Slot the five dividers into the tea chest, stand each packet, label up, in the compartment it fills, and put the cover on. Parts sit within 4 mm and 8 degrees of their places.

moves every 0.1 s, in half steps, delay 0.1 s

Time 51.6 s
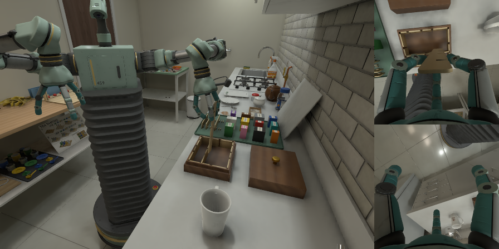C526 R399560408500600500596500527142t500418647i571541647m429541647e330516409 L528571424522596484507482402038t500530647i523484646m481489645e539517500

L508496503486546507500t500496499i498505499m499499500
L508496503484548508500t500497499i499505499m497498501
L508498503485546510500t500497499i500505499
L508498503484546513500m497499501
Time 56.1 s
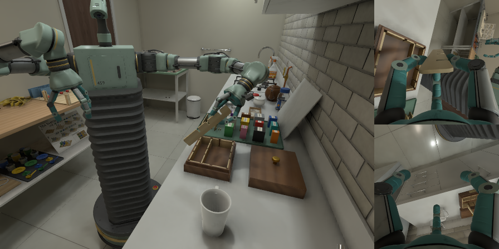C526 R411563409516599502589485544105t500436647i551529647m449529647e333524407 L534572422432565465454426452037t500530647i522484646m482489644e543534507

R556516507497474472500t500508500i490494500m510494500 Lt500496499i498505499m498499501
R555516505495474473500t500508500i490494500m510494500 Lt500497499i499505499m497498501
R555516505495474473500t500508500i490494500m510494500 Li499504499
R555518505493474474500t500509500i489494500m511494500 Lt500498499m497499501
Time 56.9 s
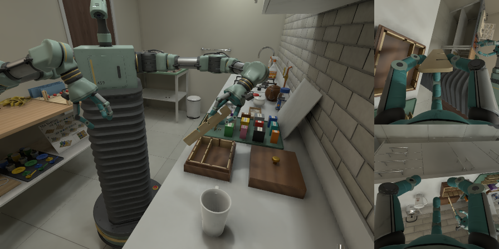C526 R429569410541591506566466567054t500458647i527516647m473516647e338538406 L534572422432565465454426452040t500530647i524483647m478488646e543534507

R556518507491476473500t500513500i495497500m505497500
R555516505490478472500t500512500i496498500m504498500
R555518505488478472500t500505499i496498498m504498498 Li498503499
R555516505487478471500t500511495i483490491m517490491
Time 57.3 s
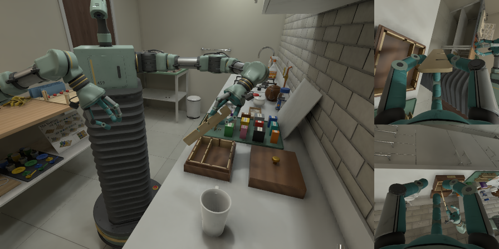C526 R439572411553585508551461577031t500473647i519511647m481511647e341546406 L534572422432565465454426452040t500531647i524484647m478488646e543534507

R555518505485480472500t500503499i498499499m502499499
R555518505485480472500t500511496i488493494m512493494
R556518507485480472500t500517493i483490489m517490489
R556518507485480472500t500498502i506503503m494503503
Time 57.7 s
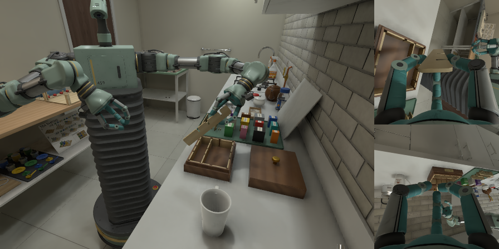C526 R448575411564577508536460584013t500481644i510506643m490506643e344554407 L534572422432565465454426452040t500531647i524484647m478488646e543534507

R555518505485482472500t500493505i511507506m489507506
R555518505483482473500t500491505
R556518507483484473500
R556518507481484472500
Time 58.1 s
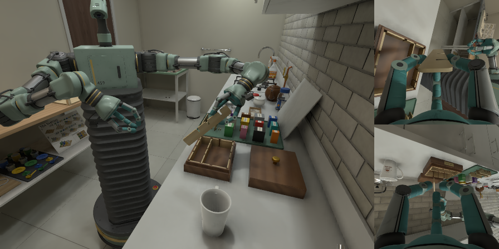C526 R459578412574566510520464591021t500480646i516509646m484509646e349564410 L534572422432565465454426452040t500531647i524484647m478488646e543534507

R556518507481484472500
R555518505481484472500
R555516505481486472500
R556518507481486472500
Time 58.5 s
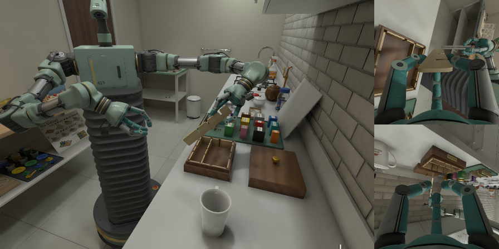C526 R467581412582557511508471595023t500480647i517510647m483510647e352570412 L534572422432565465454426452040t500531647i524484647m478488646e543534507

R556518507480488470500
R557518509480488470500
R557518509478490471500
R557518509478490471500
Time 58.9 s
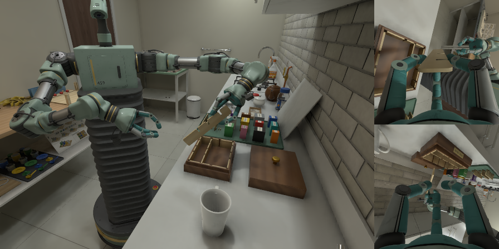C526 R477584413589545512497480598023t500480647i517510647m483510647e357578416 L534572422432565465454426452040t500531647i524484647m478488646e543534507

R557518509478492471500
R557518509480492474500
R560518511485496481500
R557516511
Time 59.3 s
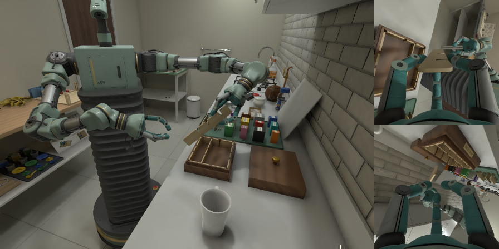C526 R486587414594533512490493599023t500480647i517510647m483510647e363585420 L534572422432565465454426452040t500531647i524484647m478488646e543534507

R550512510
R536508508
hold
hold
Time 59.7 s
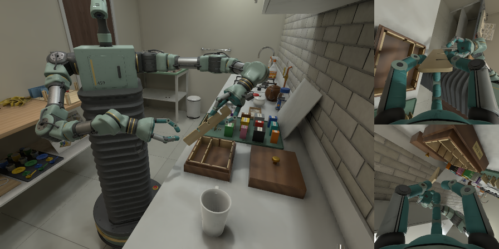C526 R495589415595528512488497599023t500480647i517510647m483510647e372587424 L534572422432565465454426452040t500531647i524484647m478488646e543534507

R499498503
hold
hold
hold
hold
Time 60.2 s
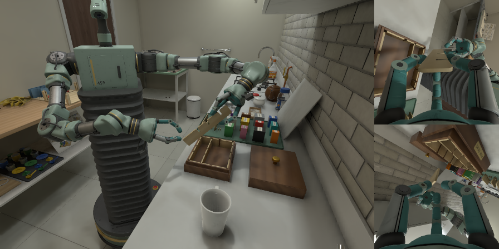C526 R496590415595529512489497599023t500480647i517510647m483510647e372587424 L534572422432565465454426452040t500531647i524484647m478488646e543534507

hold
R495494503
R493492504
hold
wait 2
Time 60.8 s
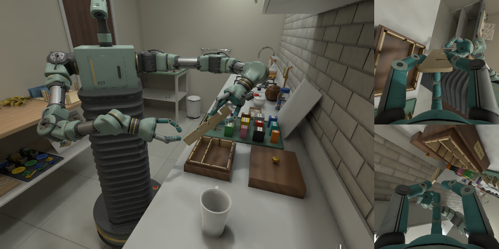C526 R496589415595529512489497599023t500480647i517510647m483510647e372587424 L534572422432565465454426452040t500531647i524484647m478488646e543534507

R499498503
R512500501497498499500
R527504500496498500500
R541506501
R545510504
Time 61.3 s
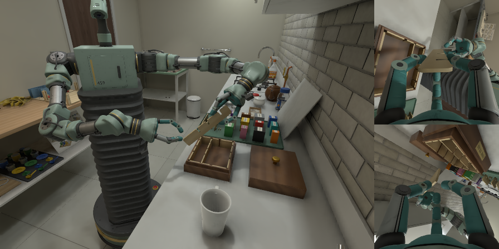C526 R498590415595529512488498599023t500480647i517510647m483510647e373586424 L533572422432565465454426452040t500531647i524484647m478488646e543534507

R541508506
R531506507
R518502504500500500500
hold
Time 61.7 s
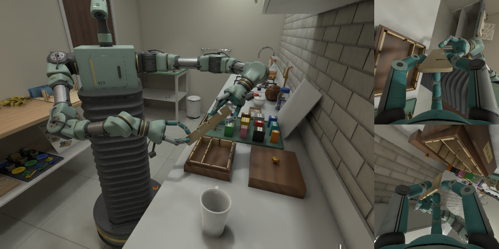C526 R505592416595529512488499599023t500480647i517510647m483510647e380585426 L534572422432565465454426452040t500531647i524484647m478488646e543534507

hold
hold
hold
Rt500505500i495497500m505497500
hold
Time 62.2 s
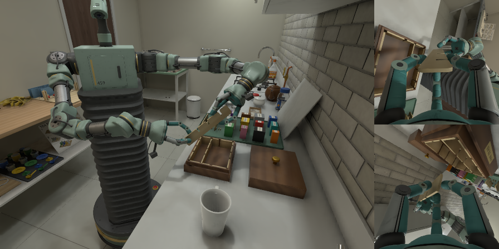C526 R505592415595529512488499599023t500480647i517510647m483510647e381585426 L534572422432565465454426452040t500531647i524484647m478488646e543534507

Rt500505500
Rt500505500i495497500m505497500
Rt500505500i495497500m505497500
Rt500505500i495497500m505497500
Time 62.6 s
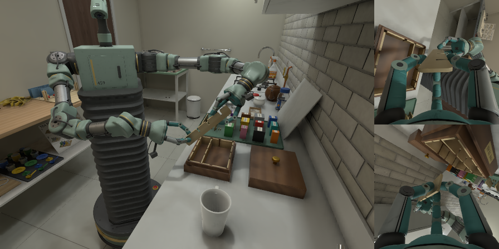C526 R506592416595529512488499599010t500486647i511506647m489506647e382585426 L534572422432565465454426452040t500531647i524484647m478488646e543534507

Rt500500499m506497499
Rt500500499i500499499m506496499 Li497503499
Rt500513493i485491490m515491490
Rt500526485i473484477m525484478
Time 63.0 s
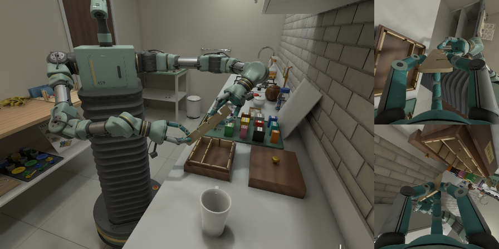C526 R506592416595529512488499599003t500487647i508504646m495504647e381585426 L534572422432565465454426452040t500531647i524483647m478488646e543534507

Rt500532478i465480465m533480464
Rt500530479i466480467m532480466
hold
Rm531480467 Li498504499
Li499504499
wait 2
Lt500499500i499502500
Lt500499500i499500500
Lt500502500i501499500m499499500
Lt500503500i503499500m497498500
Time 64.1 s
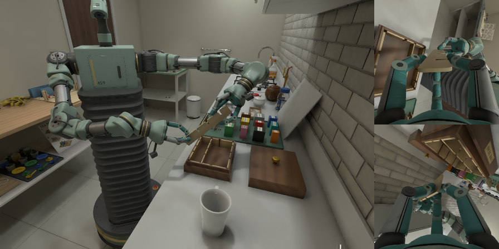C526 R506592416595529512488499599000t500490646i506504645m496504645e382585426 L534572422432565465454426452041t500531647i524483647m478488646e543534507

Lt500504500i504498500m496498500
Lt500507500i508497500m490494500
Lt500508500i509497500m489493501
Lm490494500
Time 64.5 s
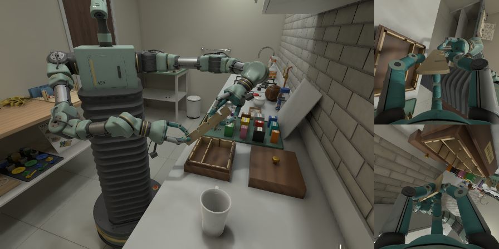C526 R506592416595529512488499599000t500490646i506504645m496504645e381585426 L534572422432565465454426452053t500537647i529480647m472484646e543534507

hold
Lt500501500
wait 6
L495496507
L493494517
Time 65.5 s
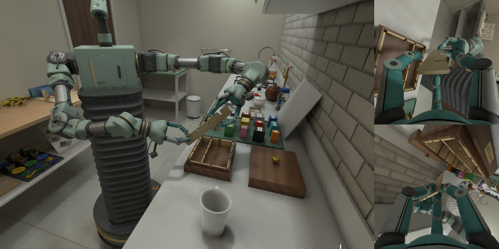C526 R506592416595529512488499599000t500490646i506504645m496504645e382585426 L534572422432565465454426452066t500541647i535479647m464479646e543534507

L493494533
L491490552
L490490562
L490490566
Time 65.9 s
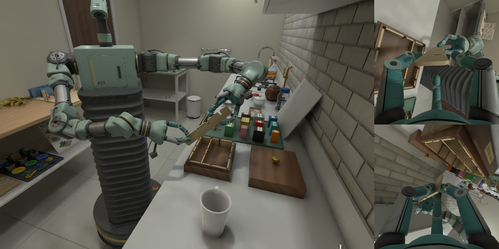C526 R506592415595529512488499599000t500490646i506504645m496504645e382585426 L533571426432565465454426452066t500541647i535479647m464479646e544534512

L489492560
L489492549
L492494531
L493494517
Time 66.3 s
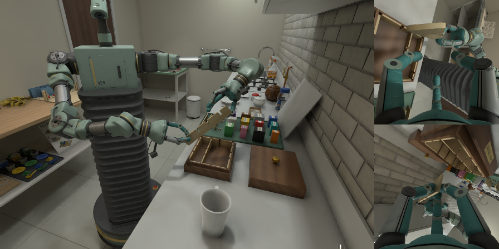C526 R506592416595529512487499599000t500490646i506504645m496504645e382585426 L532570435433565465454426452066t500541647i535479647m464479646e545534522

L496496509
hold
hold
hold
R495496503499500503500 L494496497509492500500t500495499i496503499m503502500
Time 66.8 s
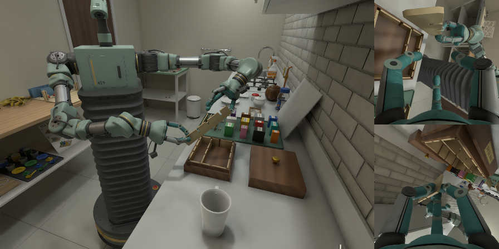C526 R506592415595529512488499599000t500490646i506504645m496504645e382585426 L532570437432565465454426452066t500541647i535479647m464479646e545534524

R493494504499500507500 L492498489517482498500t500487499i489507499m510506500
R489492501498500514500 L489498483522474495500
R487490500496500522500 L490498481524472494500t500488500i490506500m510506500
R485490501495500530500 L490496481525470491500t500489500i490506500m510506500
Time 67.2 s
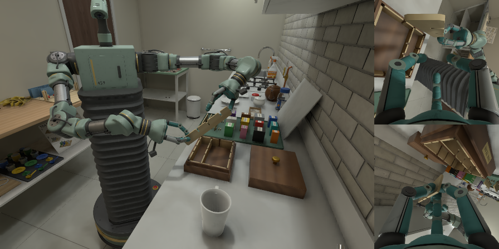C526 R505592416594533512488498599000t500490646i506504645m496504645e381583425 L531571435436568464458431442045t500530646i526485646m472484646e545534523

R483488502493500535500 L490496481525470491500t500489500i491506500m510506500
R482486500494500541500 L488498481527470491500t500499499i498502499m502501499e497480477
R479484499494500544500 L488498481526470489500t500494497i491505496m509505496e498480474
R479484499495500546500 L488498481526472489500t500500501i499500500m502501500
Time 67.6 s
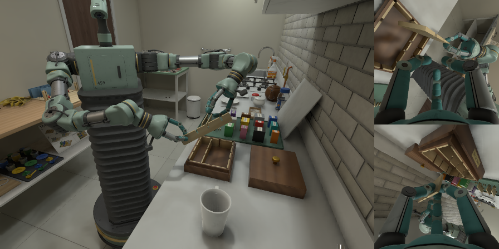C526 R503591415586550511488499599000t500490646i506504645m496504645e382574420 L530571432445576465466441427027t500521646i518490646m481489646e545532522

R479486499495500546500 L488496481525472487500t500493499i493504498m508505498
R479486499495500546500 L488498481525472487500t500490497i488507495m512507495
R480486501495500543500 L487498480524472485500t500500501i501500502m500500502
R482486500495500539500 L490500481526472484500t500499500i499501500m501500500
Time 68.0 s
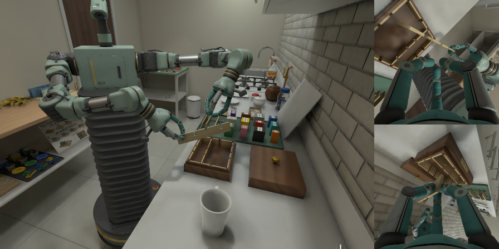C526 R500590415571570509488499599000t500490646i506504645m496504645e387560417 L529571429456584468474454415007t500513644i509495643m490494643e544529518

R485488501495500534500 L490500481526472484500t500506503i507496504m493496504
R488490502495500525500 L488502481526474484500m496498502
R489492501496500518500 L487502480525474483500
R492494502498500510500 L488504481524474481500i502499501
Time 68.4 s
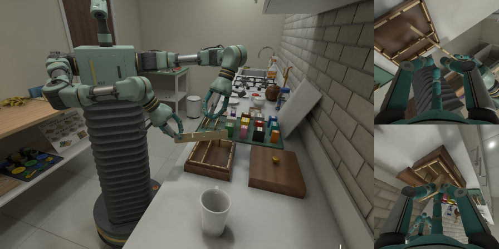C526 R497589415557582508488499599000t500490646i506504645m496504645e393549417 L529572426467591474484468407018t500518646i514492646m485491646e543526512

L488506481524474481500
L488506481525474478500
L489508483525476478500
L489508483525476478500
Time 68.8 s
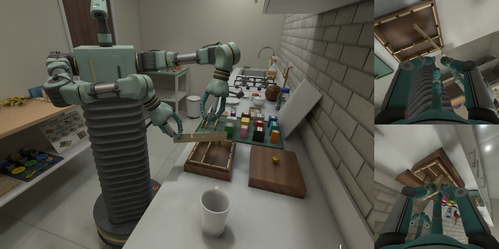C526 R497589415555583507488499599000t500490646i506504645m496504645e394546417 L528574423480596483495482402019t500518647i515491647m485491647e542523505

L489510483525478478500
L491510482524478476500
L490512485524480476500
L490516485518484482500
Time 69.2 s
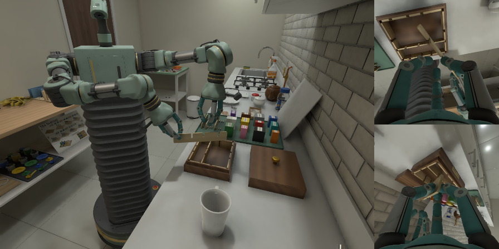C526 R497589415555583507488499599000t500490646i506504645m496504645e394546418 L527576420493600494506495400020t500518647i515491647m485491647e538519495

L490518485
L492514489504496495500
L495508496
hold
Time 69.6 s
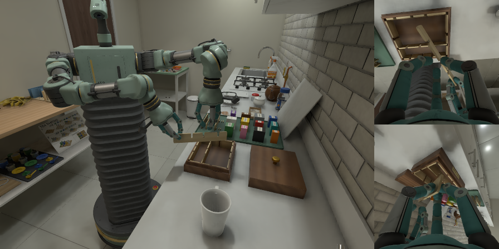C526 R497589415555583507488499599000t500490646i506504645m496504645e394546418 L526579418500600500511500401020t500518647i515491647m485491647e535518488

hold
hold
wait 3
L498496501
hold
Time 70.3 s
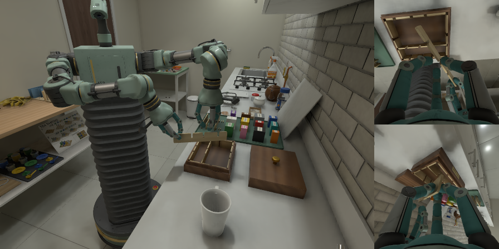C526 R497589415555583507488499599000t500490646i506504645m496504645e394546418 L526579418500600500511500401020t500518647i515491647m485491647e535518488

hold
hold
L498508505
L500520509499498498500
L501532511
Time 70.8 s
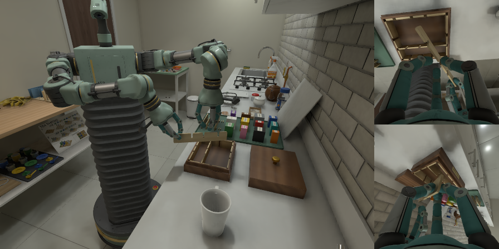C526 R497589415555583507488499599000t500490646i506504645m496504645e394546418 L526579418500600500511500401020t500518647i515491647m485491647e535518488

L500536509
L498532505
L497524504
L496514502
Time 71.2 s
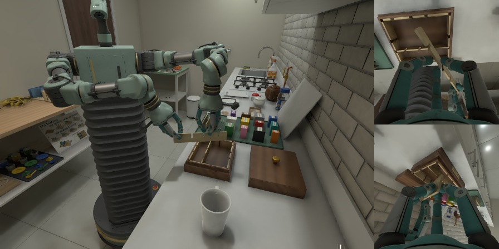C526 R497589415555583507488499599000t500490646i506504645m496504645e394546418 L527585418500600500512500401020t500518647i515491647m485491647e536521489

hold
hold
hold
Lt500496500i496502500m504502500
Lt500495500
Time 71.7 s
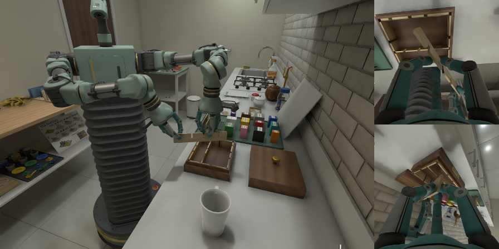C526 R497589415555583507488499599000t500490646i506504645m496504645e394546418 L527587418500600500512500401019t500518647i515491647m485491647e536523489

Lt500495500i495503500m505503500
Lt500495500i495503500m505503500
Lt500495500i495503500m505503500
Lt500500499i497502500m505503500
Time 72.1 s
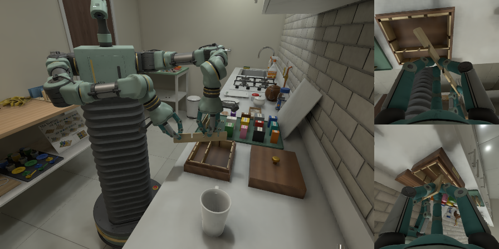C526 R497589415555583507488499599000t500490646i506504645m496504645e394546418 L527587418500600500512500401009t500513647i510494647m489494647e536523489

Lt500500499i500500499
Lt500489494i488508492m512508492
Lt500478488i477514482m523514481
Lt500472483i470518474m529518472
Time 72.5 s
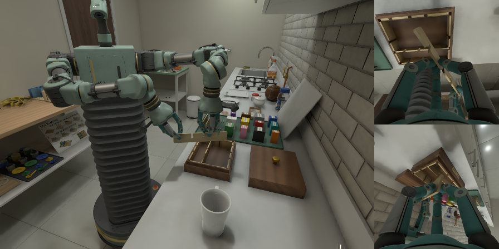C526 R497589415555583507488499599000t500490646i506504645m496504645e394546418 L527587418500600500512500401002t500512646i507495646m494495646e536523489

Lm527518474
Lm527517474
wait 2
Rt500516491i481489486m518488486
Rt500499500i499500500m501500500
Rt500499500i501501500m499501500
Rt500498500i502501500m498501500
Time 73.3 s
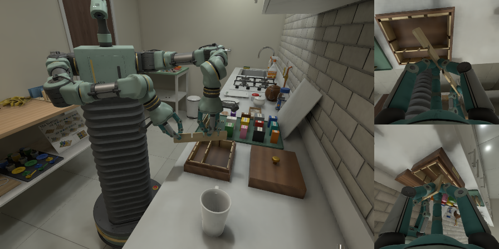C526 R497589415555583507488499599001t500489646i506505646m495505646e394546418 L527587418500600500512500401000t500510646i505495645m495495645e536523489

Rt500497499i503501499m497501499
Rt500492500i507503500m491504500
Rt500482499i515508500m483508500
Rt500477500i521512501m477512500
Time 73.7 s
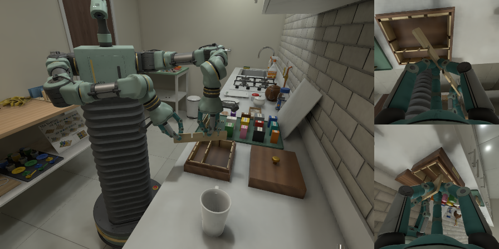C526 R497589415555583507488499599010t500484646i510507645m492507646e394546418 L527587418500600500512500401000t500510646i505495645m495495645e536523489

Rt500474501i525514501m474514501
Rt500474501i526514501m474514501
Rt500473500i526514500m474514500
Rt500474500i526515500m475514500
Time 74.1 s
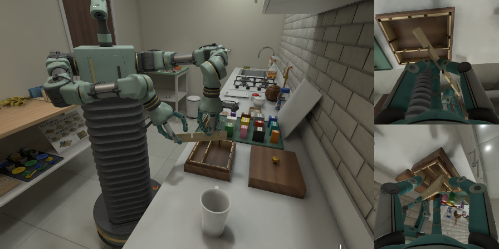C526 R497589415555583507488499599068t500455647i535521647m465521647e394546418 L527587418500600500512500401000t500510646i505495645m495495645e536523489

Rt500472499i526515499m475514499
Rt500479499i521512499m479512499
Rt500488499
hold
